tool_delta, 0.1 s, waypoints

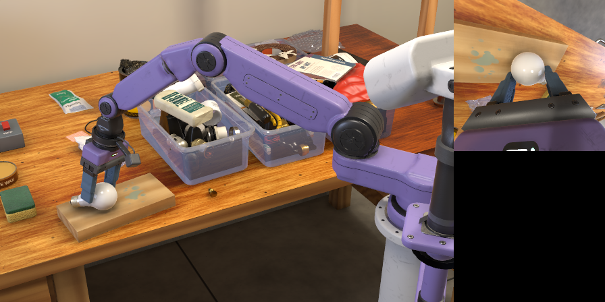R -300 805 1223, -26 97 0, -53 -15 -83, 60. Camera 876, -1 50 86, 100 2 0

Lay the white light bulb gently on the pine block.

R499501499501499500512
